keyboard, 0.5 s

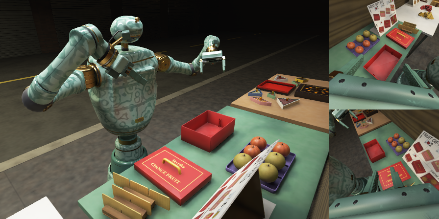R -86 203 696, 64 67 37, 51 -1 -86, 34. L 264 290 1154, -9 63 -77, -97 13 23, 110. Base. Camera 637, -1 41 91, 100 1 0

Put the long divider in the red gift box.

R> d48 f86 s78 e20
